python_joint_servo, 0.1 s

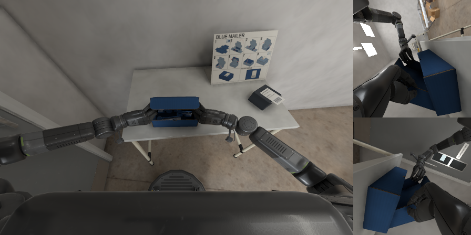R joints 12 50 -34 115 119 -23 -147, 431 -102 118, 86 43 -27, -39 90 18, 0, tips 13 37 124, 20 51 124, 4 53 124, -13 60 121, -29 52 110. L joints 54 66 -91 116 43 19 -57, 428 121 118, 87 -41 -27, 37 91 -19, 1, tips 13 -38 124, 21 -52 125, 5 -55 123, -13 -60 121, -29 -53 109. Torso joints 292. Base. Head 0 55. Camera 79 0 590, 54 0 -84, 0 -100 0
right.servo_j([0.202, 0.876, -0.600, 2.012, 2.082, -0.400, -2.559])
right.gripper.move(0.000)
right.move_thumb(0.013, 0.037, 0.124)
right.move_index(0.020, 0.051, 0.124)
right.move_middle(0.004, 0.053, 0.124)
right.move_ring(-0.013, 0.060, 0.121)
right.move_little(-0.029, 0.052, 0.110)
left.servo_j([0.950, 1.153, -1.590, 2.017, 0.746, 0.335, -0.993])
left.gripper.move(0.001)
left.move_thumb(0.013, -0.038, 0.124)
left.move_index(0.021, -0.052, 0.125)
left.move_middle(0.005, -0.055, 0.123)
left.move_ring(-0.013, -0.060, 0.121)
left.move_little(-0.029, -0.053, 0.109)
torso.move(0.292)
base.move(0.000, 0.000, 0.000)
head.move(-0.001, 0.959)

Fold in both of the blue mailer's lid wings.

right.servo_j([0.217, 0.884, -0.614, 2.005, 2.080, -0.403, -2.533])
right.move_thumb(0.016, 0.042, 0.122)
right.move_index(0.020, 0.048, 0.123)
right.move_middle(0.004, 0.052, 0.124)
right.move_little(-0.028, 0.051, 0.109)
left.servo_j([0.963, 1.149, -1.599, 2.012, 0.744, 0.320, -0.974])
left.gripper.move(0.000)
left.move_thumb(0.019, -0.050, 0.120)
left.move_index(0.020, -0.044, 0.121)
left.move_middle(0.004, -0.054, 0.123)
left.move_little(-0.026, -0.052, 0.109)
